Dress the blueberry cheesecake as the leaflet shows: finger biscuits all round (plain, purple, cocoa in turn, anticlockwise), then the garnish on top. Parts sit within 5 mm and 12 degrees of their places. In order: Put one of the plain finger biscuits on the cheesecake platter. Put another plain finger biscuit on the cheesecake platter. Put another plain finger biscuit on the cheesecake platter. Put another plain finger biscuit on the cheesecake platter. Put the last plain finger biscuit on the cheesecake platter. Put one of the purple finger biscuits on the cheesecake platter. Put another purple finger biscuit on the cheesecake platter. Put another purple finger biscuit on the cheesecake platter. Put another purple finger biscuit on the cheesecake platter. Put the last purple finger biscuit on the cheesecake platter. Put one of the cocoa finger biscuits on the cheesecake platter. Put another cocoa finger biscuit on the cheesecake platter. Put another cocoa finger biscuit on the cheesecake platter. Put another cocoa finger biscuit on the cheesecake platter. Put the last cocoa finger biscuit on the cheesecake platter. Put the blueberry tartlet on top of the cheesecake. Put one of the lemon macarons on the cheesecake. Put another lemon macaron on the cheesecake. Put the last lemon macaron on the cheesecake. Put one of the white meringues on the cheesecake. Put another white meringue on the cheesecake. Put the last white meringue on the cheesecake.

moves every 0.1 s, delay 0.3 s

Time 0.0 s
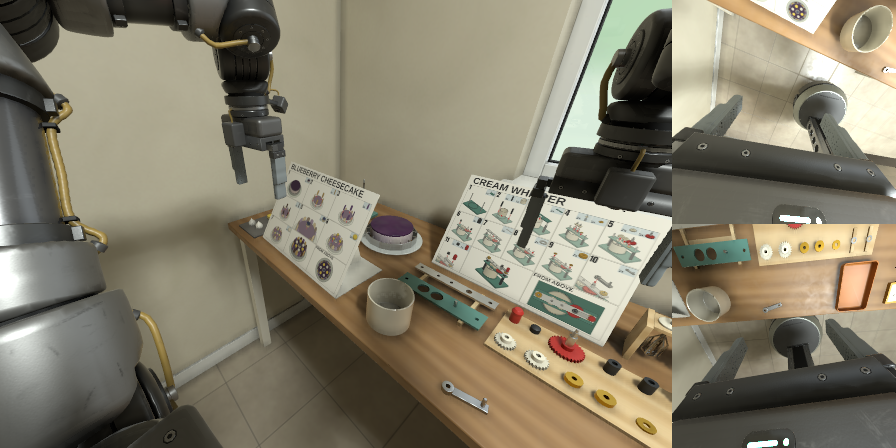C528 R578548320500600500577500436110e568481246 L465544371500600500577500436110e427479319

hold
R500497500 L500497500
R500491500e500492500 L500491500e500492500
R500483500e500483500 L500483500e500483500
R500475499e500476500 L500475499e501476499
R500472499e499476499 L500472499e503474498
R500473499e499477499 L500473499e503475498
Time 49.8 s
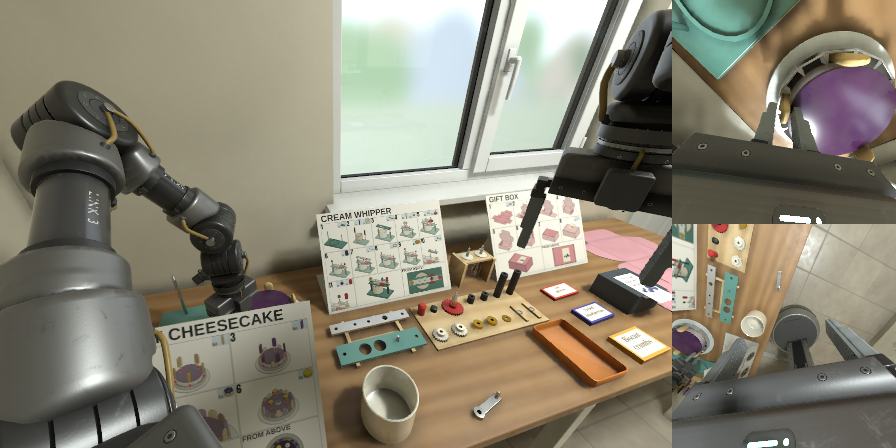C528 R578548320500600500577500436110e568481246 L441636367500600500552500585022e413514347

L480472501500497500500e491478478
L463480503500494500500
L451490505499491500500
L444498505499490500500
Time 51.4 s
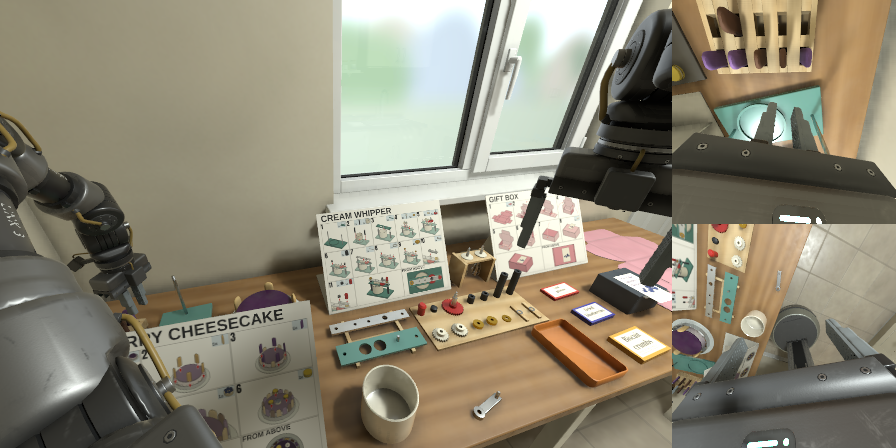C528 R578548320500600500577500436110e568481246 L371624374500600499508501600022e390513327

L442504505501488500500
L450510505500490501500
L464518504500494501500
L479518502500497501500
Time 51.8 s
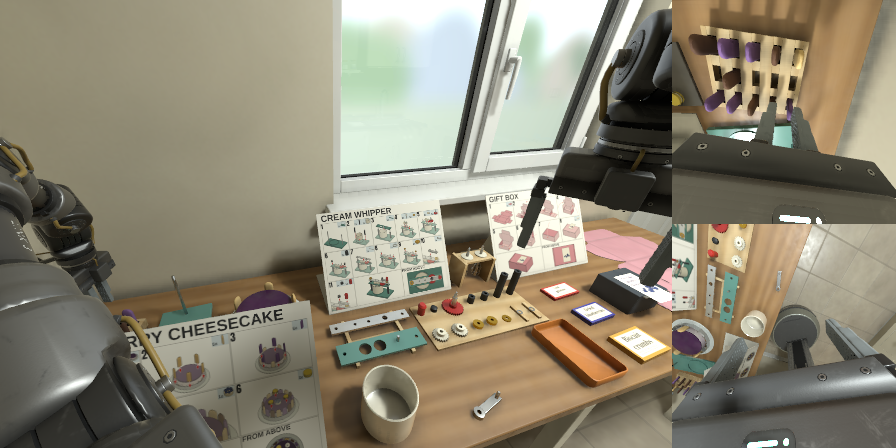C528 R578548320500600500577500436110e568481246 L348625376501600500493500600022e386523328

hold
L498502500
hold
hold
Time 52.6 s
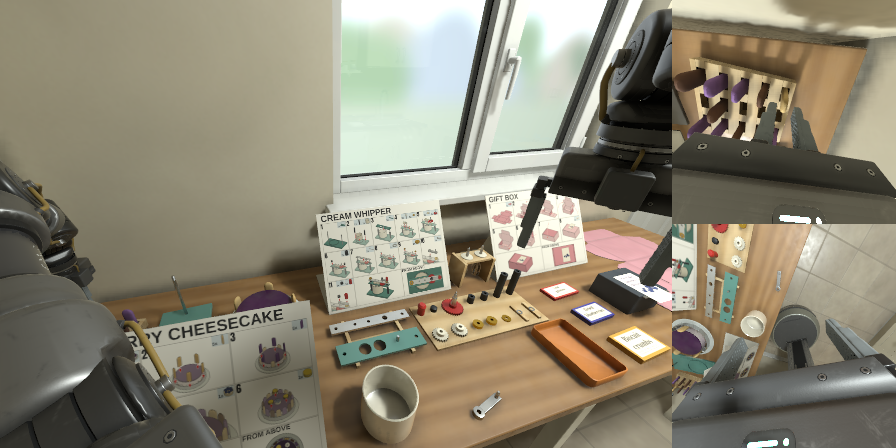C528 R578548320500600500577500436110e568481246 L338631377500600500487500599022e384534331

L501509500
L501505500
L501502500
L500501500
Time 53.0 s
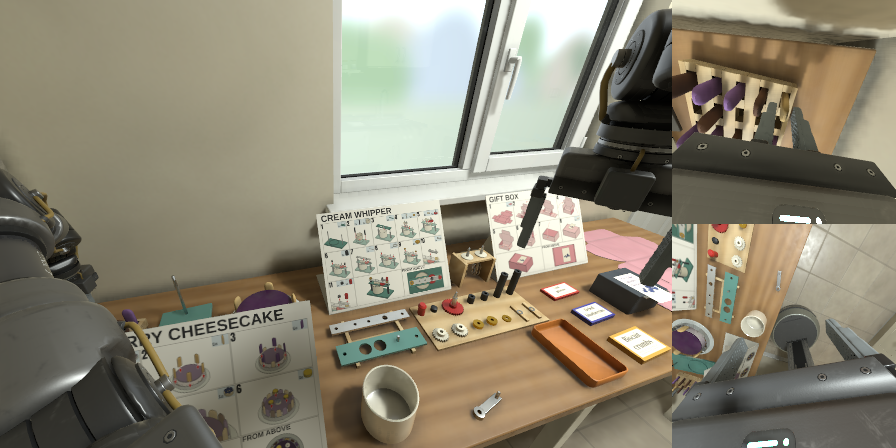C528 R578548320500600500577500436110e568481246 L338637377500600500487500599022e383538332

hold
L500500500500500500488
hold
hold
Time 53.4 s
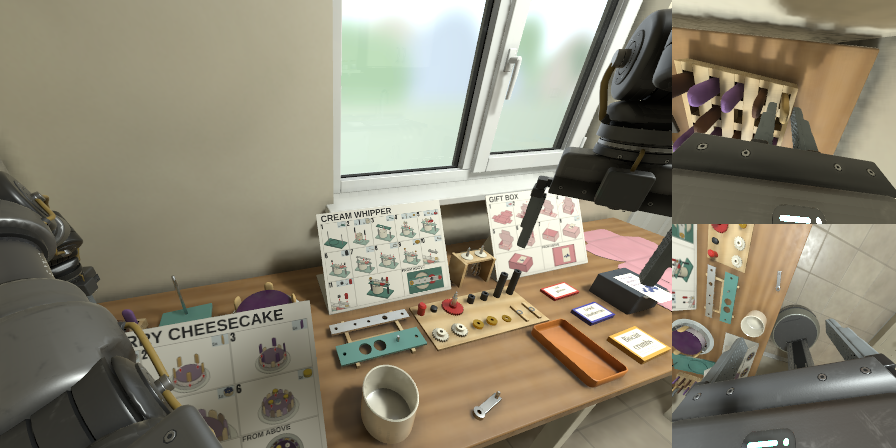C528 R578548320500600500577500436110e568481246 L338638377500600500487500599022e383539332

hold
L500497499
L500484500
L500469500
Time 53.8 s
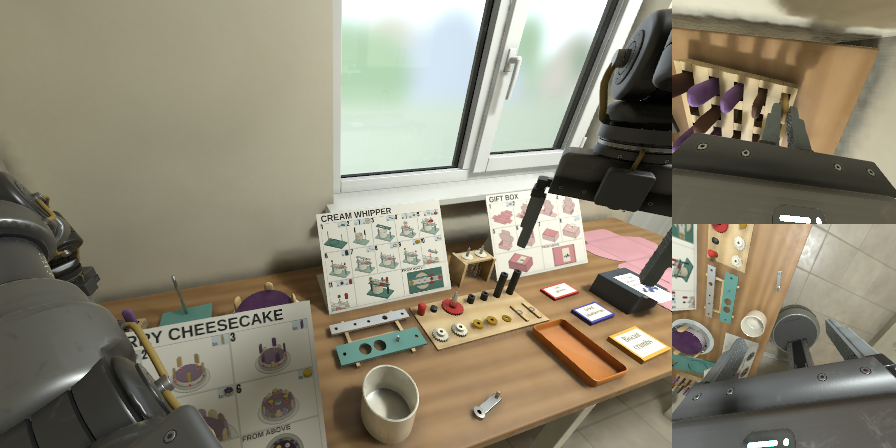C528 R578548320500600500577500436110e568481246 L338638377500600500487500599011e383539332

L502453500500498500500
L506445499500496500500
L522452498500494500500
L541465497500493500500
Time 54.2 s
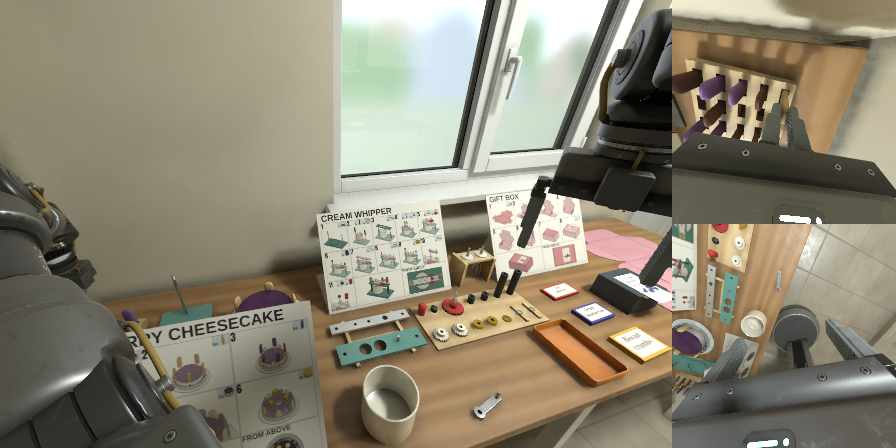C528 R578548320500600500577500436110e568481246 L338628377500600500486500599011e384531331

L555482496500493499500e509462484
L560492496500492499500
L562499496500492499500
L562500495500492500500
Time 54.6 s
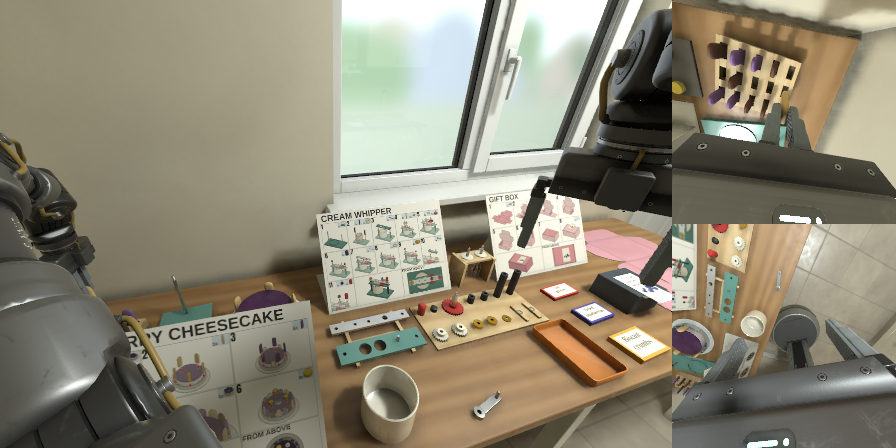C528 R578548320500600500577500436110e567481246 L351613376499600500477500597011e389514326

L563500496499492500500
L562499496499492500500
L561500496500493499500
L562500495500493499500
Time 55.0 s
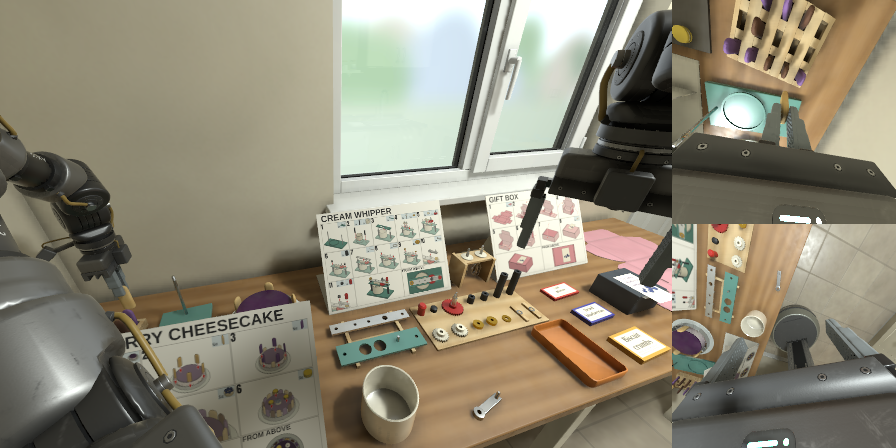C528 R578549320500600500577500436110e568481246 L376613374499600500467500594011e392506322

L562500495500492499500
L562500496500492500500
L562500496500492500500
L562500496500492499500
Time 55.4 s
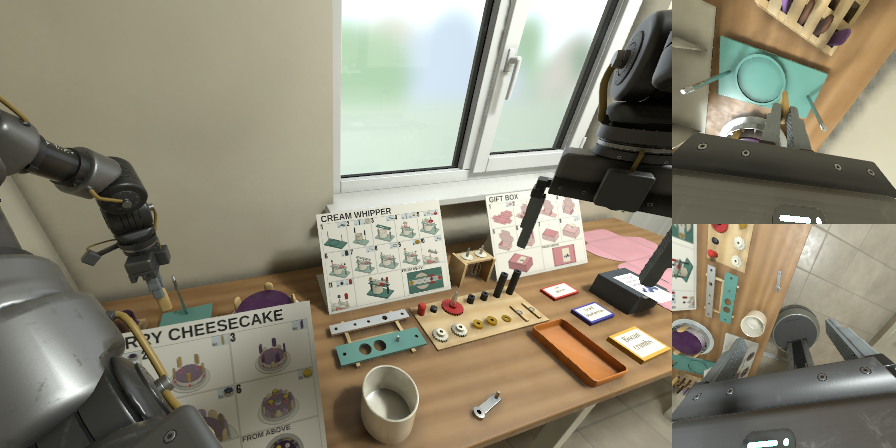C528 R578549320500600500577500436110e568481246 L397613373500600500458500591011e394504322

L562500496500492499500
L562500496500492499500
L562500496500493499500
L562499496500493500500
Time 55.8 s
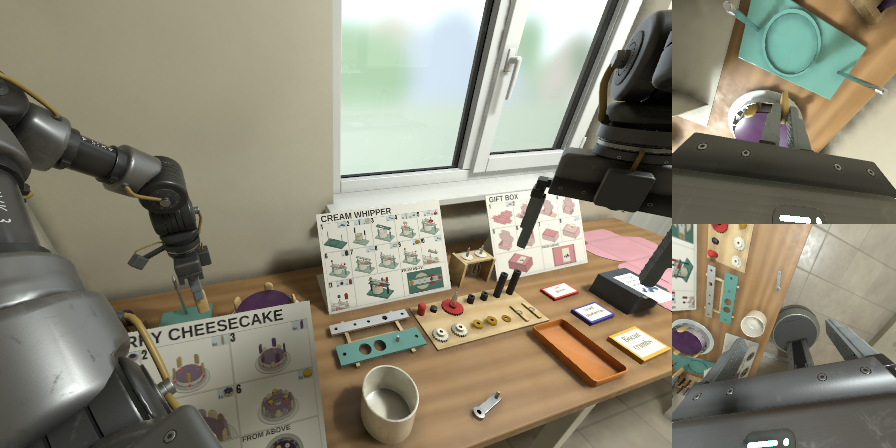C528 R578549320500600500577500436110e567481246 L422613372499600500448500586011e398503327

L563500496500492500500
L561502496500493499500
L551507496500495499500
L538511497500497499500
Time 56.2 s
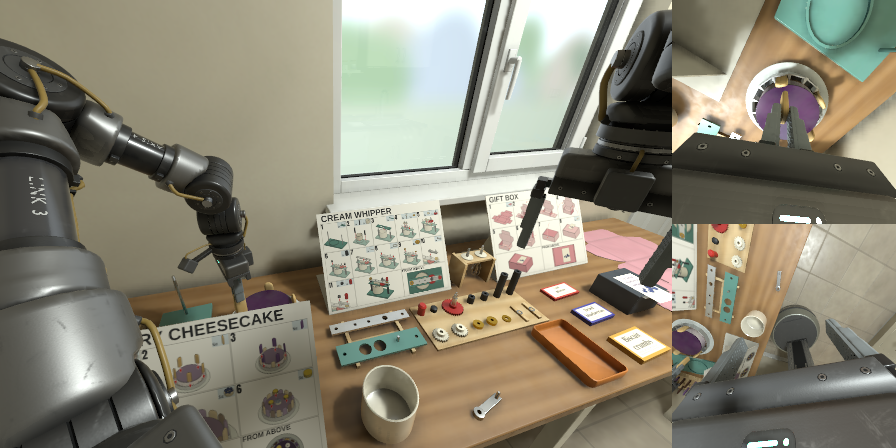C528 R578549320500600500577500436110e568481246 L446613370499600500440499580011e409503336

L521509499
L508504500
hold
hold
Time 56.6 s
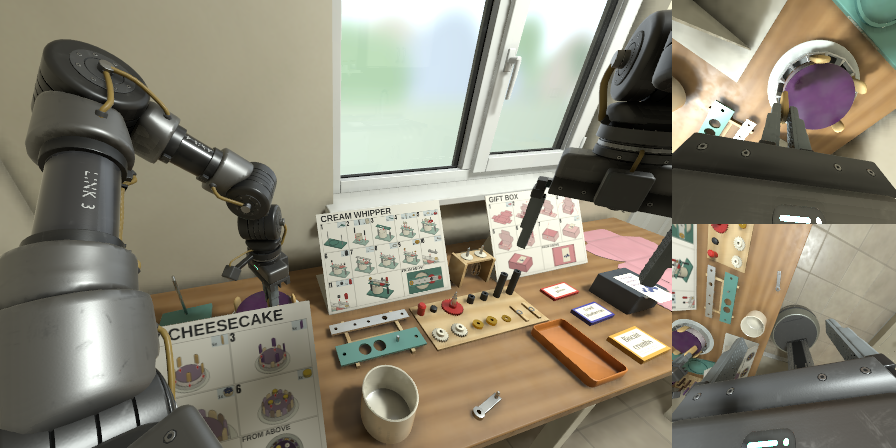C528 R578549320500600500577500436110e567481246 L465616369499600500435500576011e425504346

hold
hold
L500510500
L500521500
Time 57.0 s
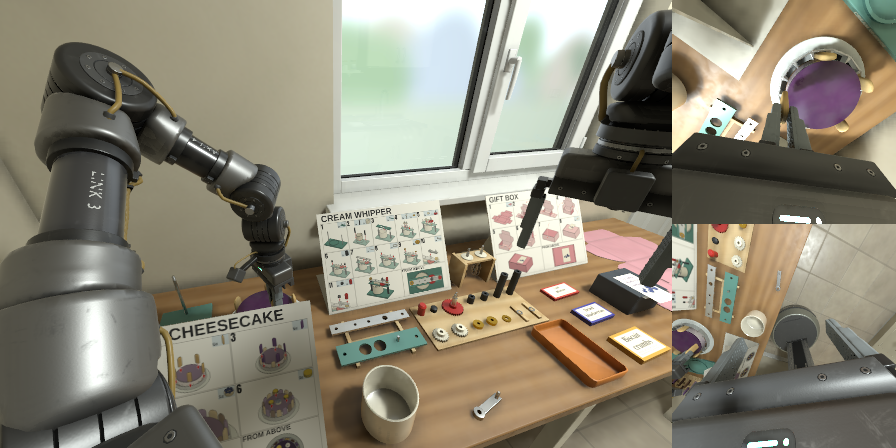C528 R578548320500600500577500436110e568481246 L466616369500600500435500576011e425504346

L500530499499500500500
L500533500
L500530500
L500526500
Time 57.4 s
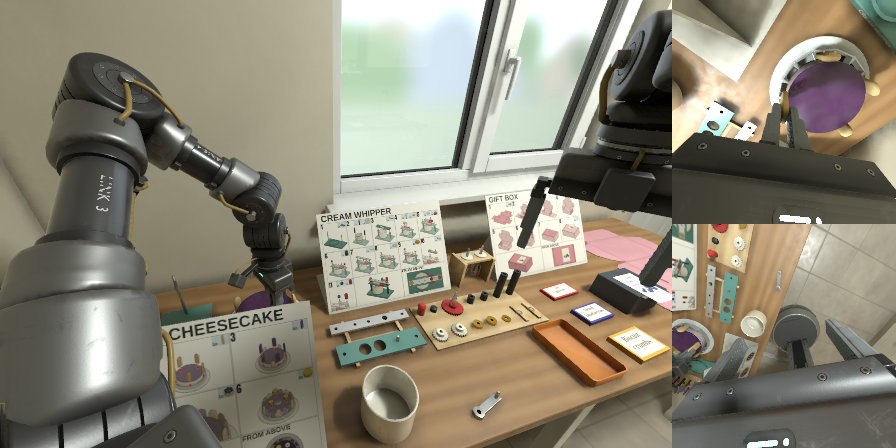C528 R578548320500600500577500436110e568481246 L465621369500600500435500576011e426506348

L500518500
L500513499
L501507499
hold
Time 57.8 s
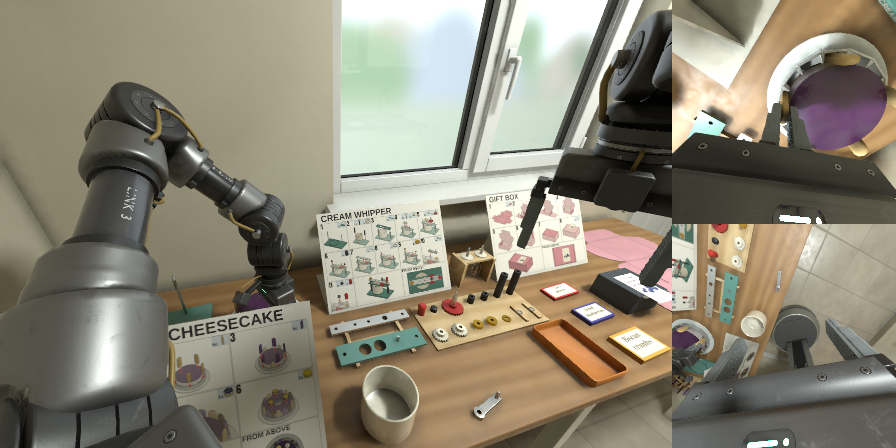C528 R578549320500600500577500436110e568481246 L465634369500600499435500576011e429516355

hold
L500499500
hold
L500500500500500500511
L500500500
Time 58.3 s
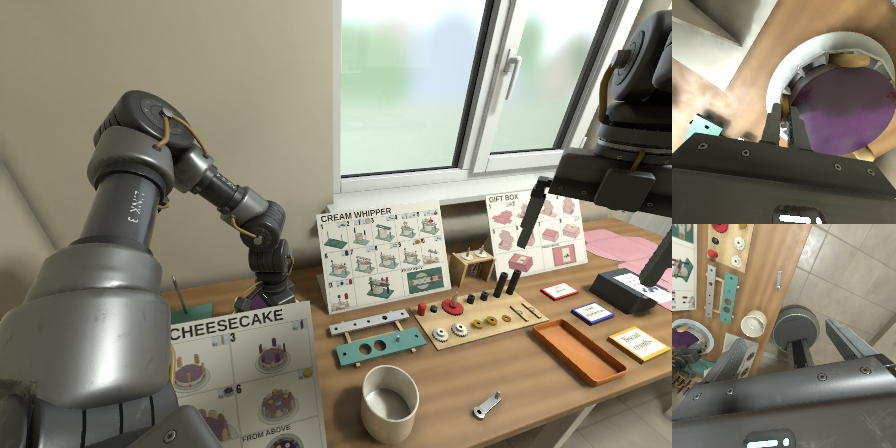C528 R578549320500600500577500436110e568481246 L466636369500600499435500576011e429517355

hold
hold
L500492500
L500480500
L492472500500501500500
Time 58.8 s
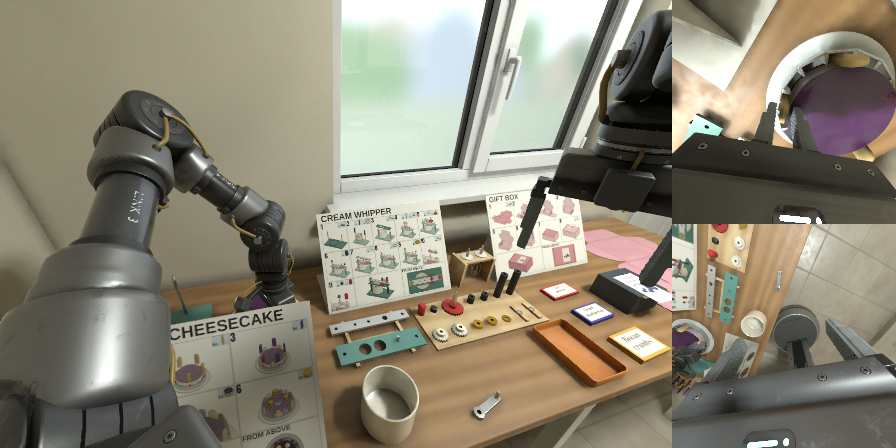C528 R578549320500600500577500436110e568481246 L466636369500600499435500576022e429517355

L478472501500502500500e477481480
L462480502500505500500
L449490503500507500500
L443498503500509500500
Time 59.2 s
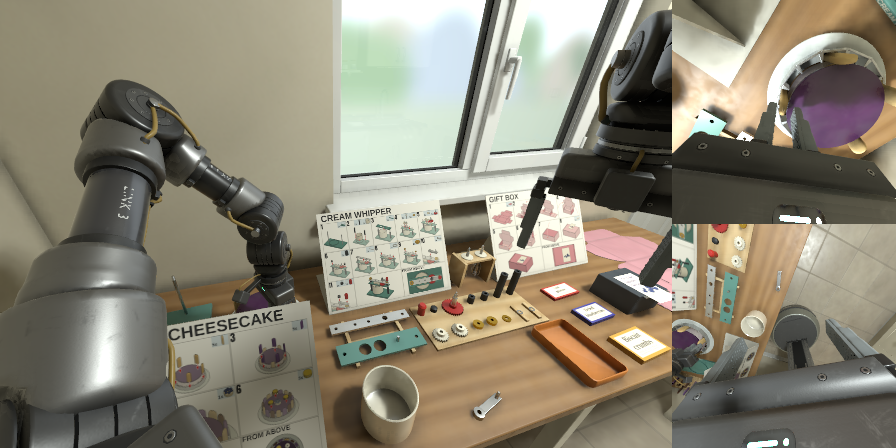C528 R578549320500600500577500436110e567481246 L463628369500600500435500576022e424511350

L440501502500510501500
L440500501500510501500
L440500500500510501500e473497476
L441499501500509501500
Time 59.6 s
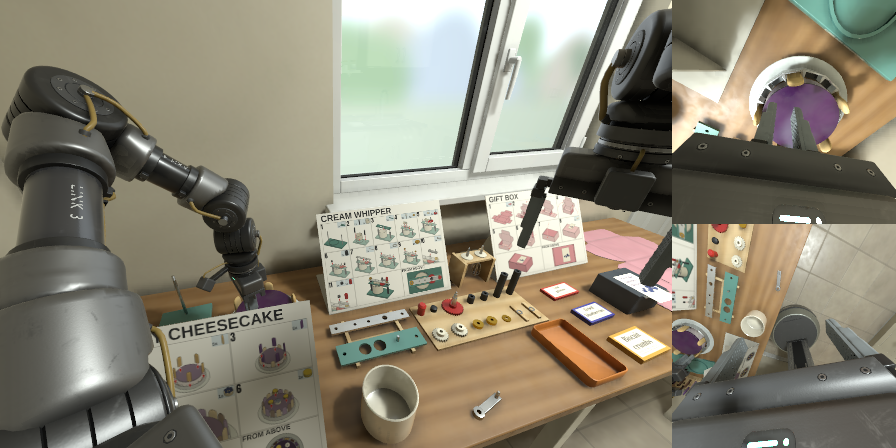C528 R578548320500600500577500436110e568481246 L447624370501600500442501581022e411510343

L441500501500509501500
L440500502500510500500
L440500503500510500500
L440499504500510501500
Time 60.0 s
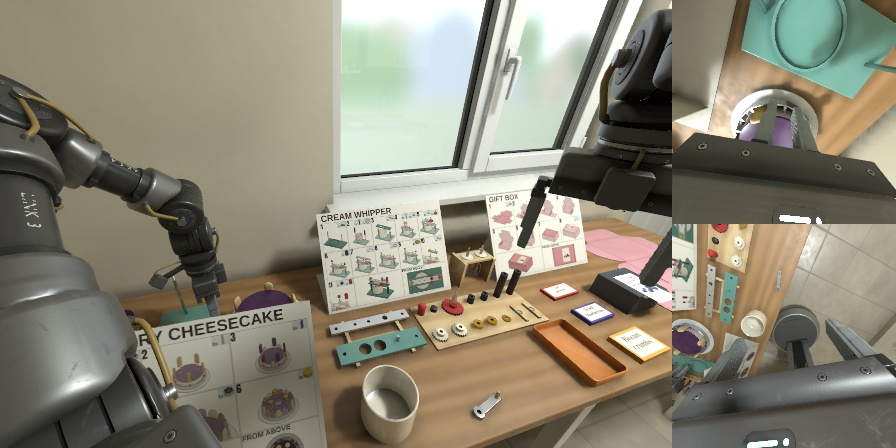C528 R578548320500600500577500436110e568481246 L423624371500600500453501589022e399510333

L441499506500510501500
L442500508500510501500
L441500510500510500500
L442502512501509500500
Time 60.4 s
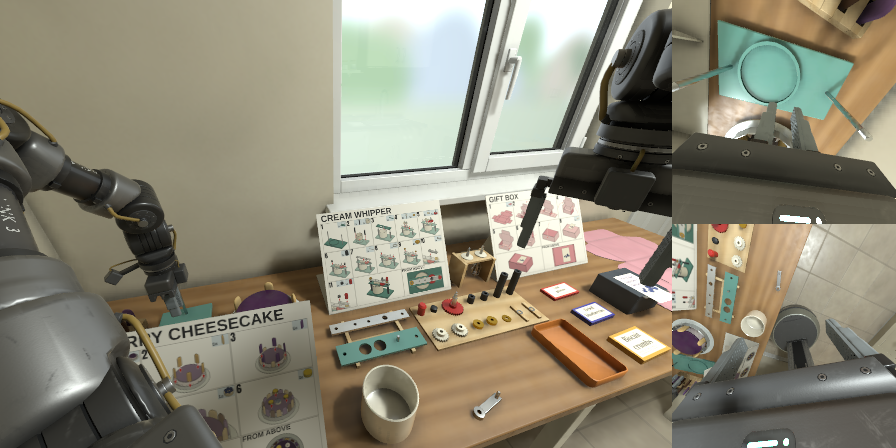C528 R578548320500600500577500436110e568481246 L400624371500600499466501594022e394509327

L443505514501509500500
L451511514500508501500
L464517512500506501500
L480517508
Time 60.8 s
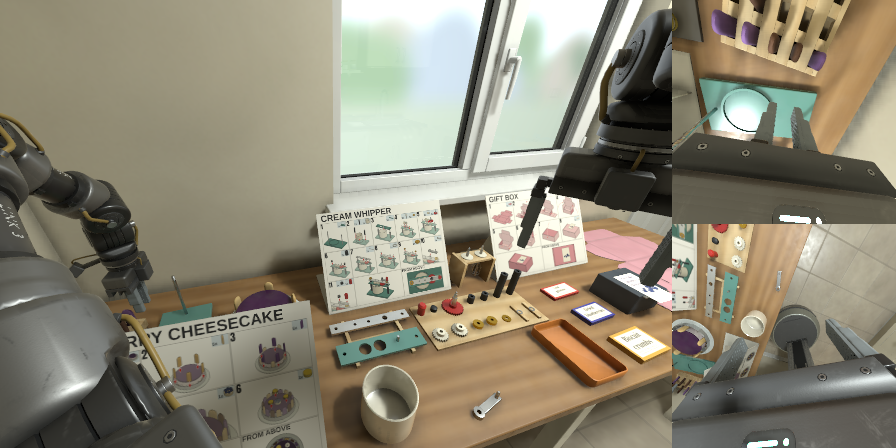C528 R578548320500600500577500436110e568481246 L374624376501600500480500598022e390515328

L491510503
hold
hold
hold
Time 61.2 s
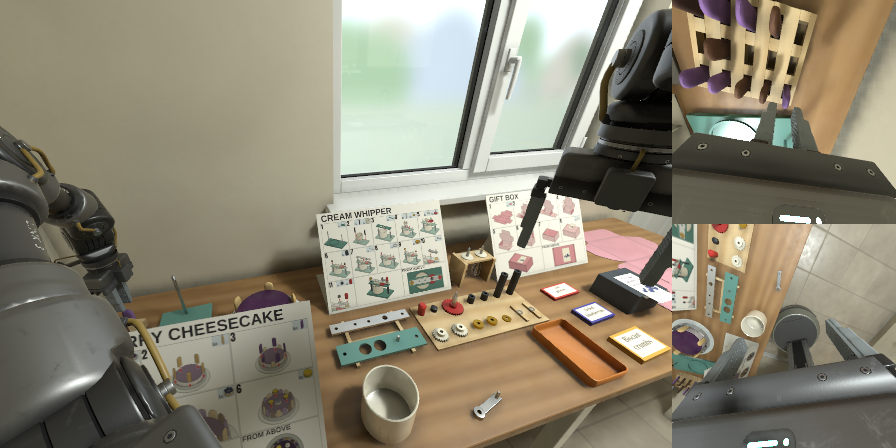C528 R578548320500600500577500436110e568481246 L361630380500600499487501599022e389523332

hold
hold
L501507500
L501514500
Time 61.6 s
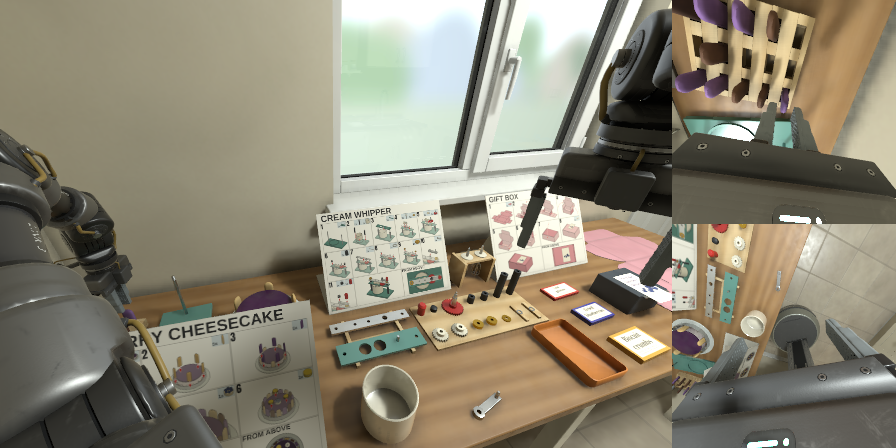C528 R578548320500600500577500436110e568481246 L361630380500600500487500599022e389523332

L501517500
L500514501
L500510501
L501506500
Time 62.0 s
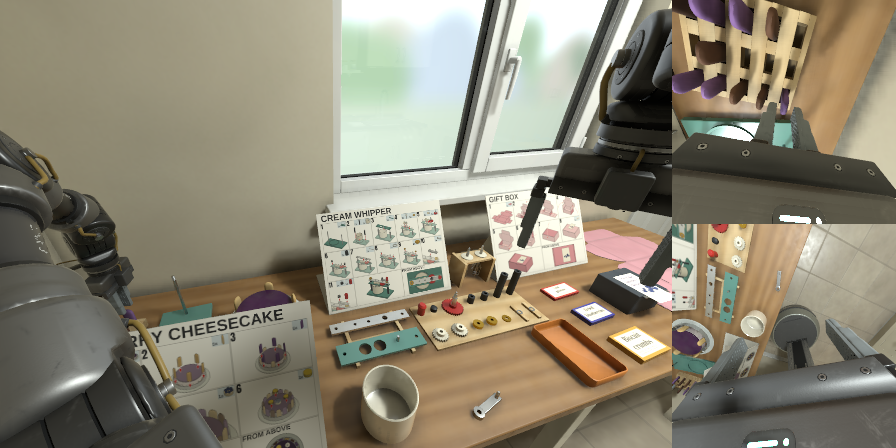C528 R578548320500600500577500436110e567481246 L361634380500600499487500599022e388526333

hold
hold
hold
L500500500500500500488
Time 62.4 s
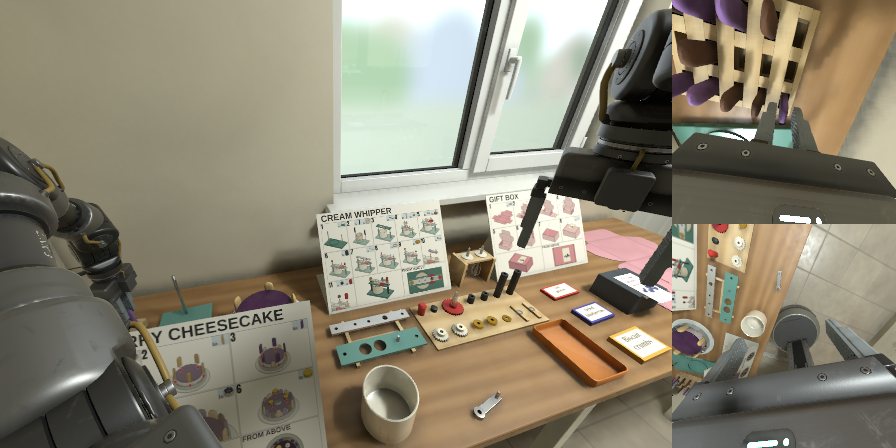C528 R578548320500600500577500436110e568481246 L361638380500600500487500599022e388528334

hold
hold
hold
L500492499
L500479499
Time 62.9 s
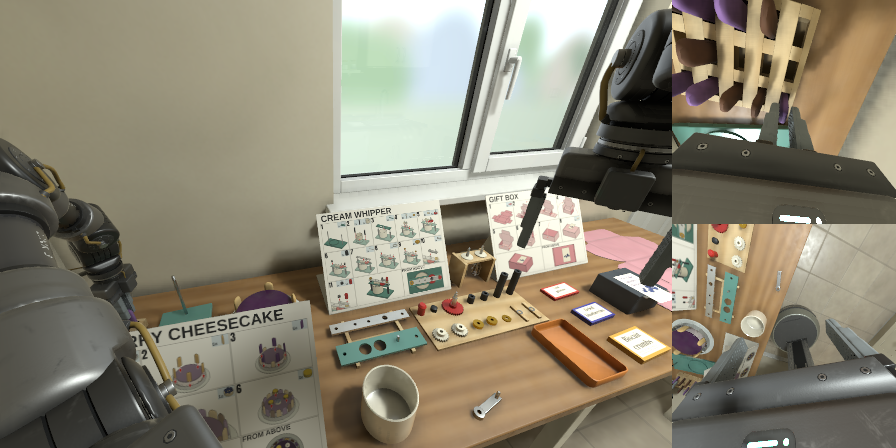C528 R578548320500600500577500436110e568481246 L361638380500600500487500599011e388528334

L500463500500502500500
L501450499500505500500
L511448496500508500500
L527457491500511500500
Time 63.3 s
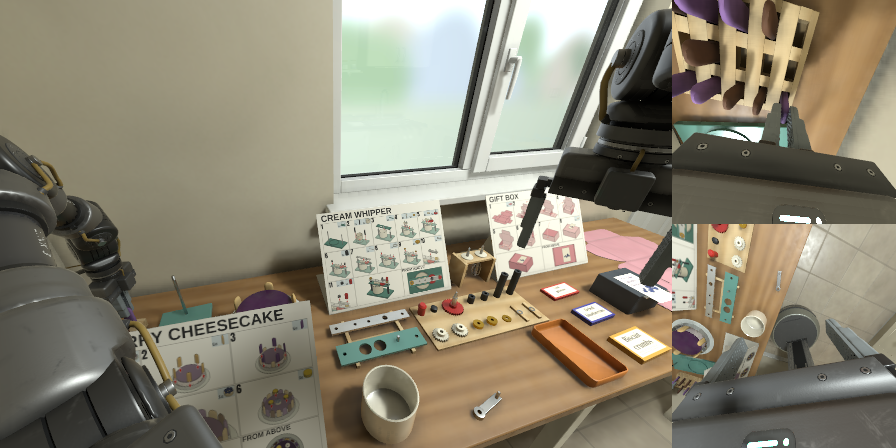C528 R578548320500600500577500436110e568481246 L361633380500600500487500599011e389523332

L543472488500512500500
L553486489500513500500
L558495493499513499500
L560499498499514499500e515486501
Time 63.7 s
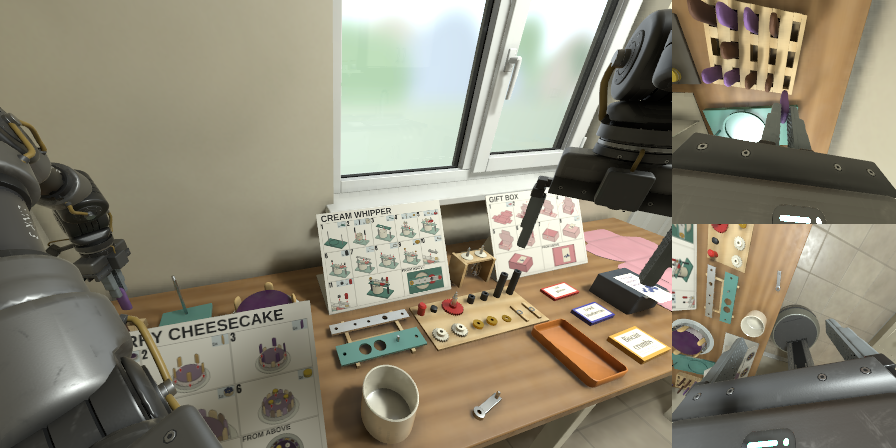C528 R578548320500600500577500436110e568481246 L367615378499600500499500600011e395507327

L559500503500513499500
L559500507500513500500
L558500511500513500500
L558500515500513500500
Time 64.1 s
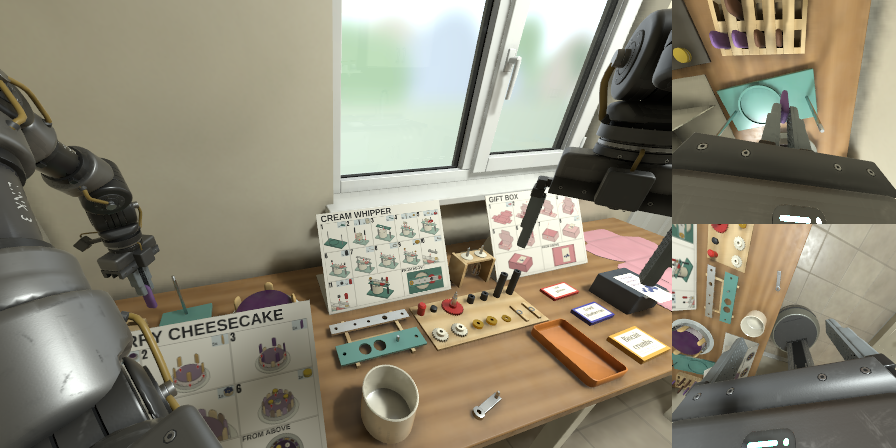C528 R578548320500600500577500436110e567481246 L390613376500600500517500599011e402500327

L557499518500513499500
L557500520500513499500
L556500521500513499500
L556500522500513500500
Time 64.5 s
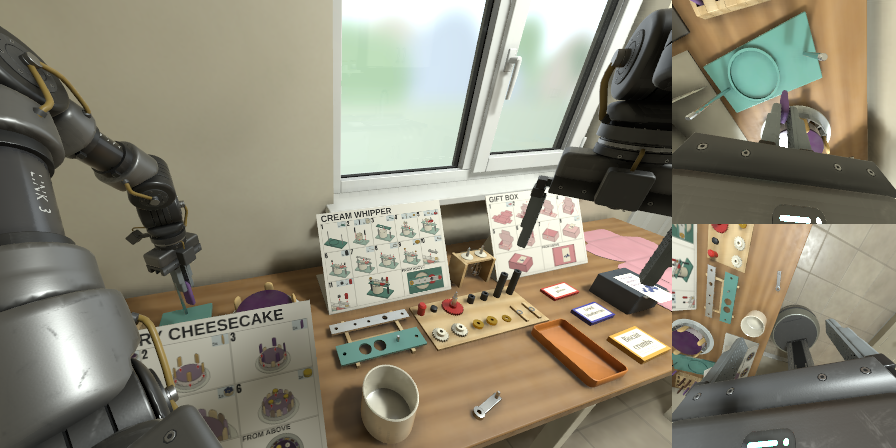C528 R578548320500600500577500436110e567481246 L413613381499600500534500594011e412499334

L555499522500513500500e531507521
L556499521500513499500e529509520
L556500520500513499500e526512519
L556501518500513499500e528514519
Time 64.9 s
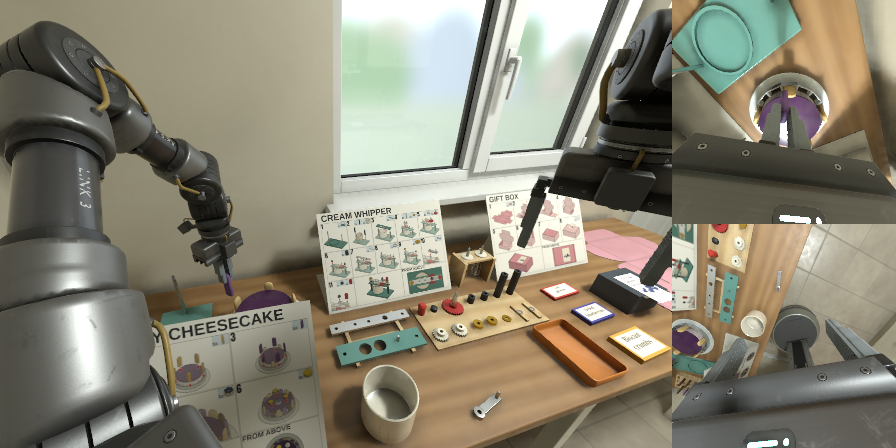C528 R578548320500600500577500436110e568481246 L435613389499600500551501586011e425500343

L551504515500511500500e525516518
L541509511501507500500e524514515
L526511506
L512507502
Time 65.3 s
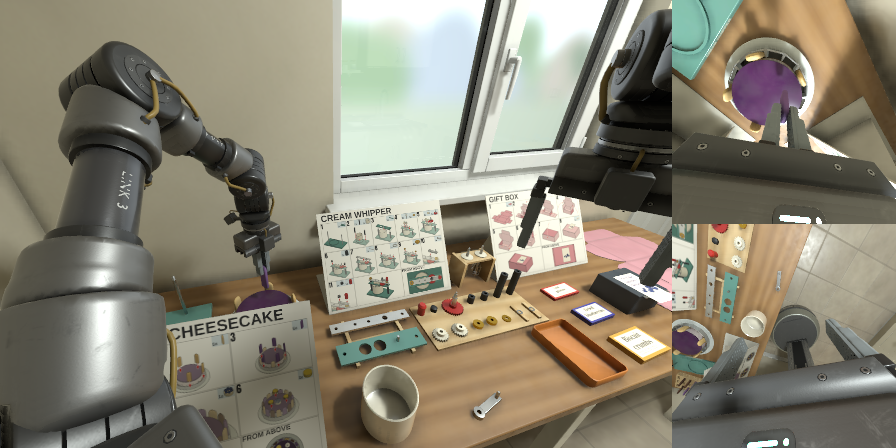C528 R578548320500600500577500436110e568481246 L457613397500600499565501576011e436505350

hold
hold
hold
hold
